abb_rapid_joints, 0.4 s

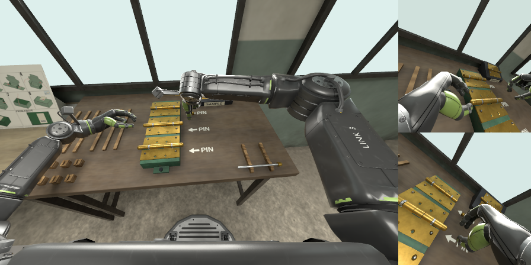R joints 95 12 -95 91 58 -77 80, 535 45 924, 0 0 -100, 100 8 0, 22, tips 15 28 124, 24 65 125, 6 66 125, -10 41 63, -21 39 58. L joints 13 59 -11 92 117 -45 13, 510 296 901, 7 -91 -41, -100 -8 -1, 25, tips 15 -27 124, 23 -67 126, 6 -67 125, -10 -41 65, -21 -39 59. Torso joints 354. Base. Head 0 50. Camera 99 2 1318, 64 0 -77, 0 -100 0
T_ROB_R: MoveAbsJ [94.8,11.7,-94.5,91.0,58.1,-77.5,79.7], vmax, fine, tool0;
T_ROB_R: g_MoveTo 22.4;
T_ROB_R: Set_thumb [15.0,28.2,124.3];
T_ROB_R: Set_index [23.7,65.3,125.4];
T_ROB_R: Set_middle [6.3,65.9,125.1];
T_ROB_R: Set_ring [-9.8,41.3,63.4];
T_ROB_R: Set_little [-21.3,39.4,57.9];
T_ROB_L: MoveAbsJ [13.2,59.1,-11.0,92.0,116.8,-44.6,12.6], vmax, fine, tool0;
T_ROB_L: g_MoveTo 24.8;
T_ROB_L: Set_thumb [15.5,-27.1,124.2];
T_ROB_L: Set_index [23.5,-66.8,125.6];
T_ROB_L: Set_middle [6.4,-67.1,125.0];
T_ROB_L: Set_ring [-10.0,-40.7,64.8];
T_ROB_L: Set_little [-21.2,-38.6,58.7];
Set_torso [354.1];
Set_base [0.0,0.0,0.0];
Set_head [-0.1,49.9];

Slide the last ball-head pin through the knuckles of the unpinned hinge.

T_ROB_R: MoveAbsJ [96.1,13.0,-93.5,91.8,59.8,-78.5,78.5], vmax, fine, tool0;
T_ROB_R: g_MoveTo 22.3;
T_ROB_R: Set_thumb [15.3,28.4,124.3];
T_ROB_R: Set_index [23.7,65.2,125.4];
T_ROB_R: Set_middle [6.5,65.9,125.3];
T_ROB_R: Set_ring [-9.8,40.2,65.1];
T_ROB_R: Set_little [-21.3,39.3,59.9];
T_ROB_L: MoveAbsJ [22.2,68.4,-18.6,97.9,103.3,-45.7,24.4], vmax, fine, tool0;
T_ROB_L: g_MoveTo 24.6;
T_ROB_L: Set_thumb [15.3,-27.0,124.2];
T_ROB_L: Set_index [23.5,-65.9,125.5];
T_ROB_L: Set_middle [6.5,-67.2,124.9];
T_ROB_L: Set_ring [-10.0,-40.8,65.7];
T_ROB_L: Set_little [-20.8,-38.7,58.9];
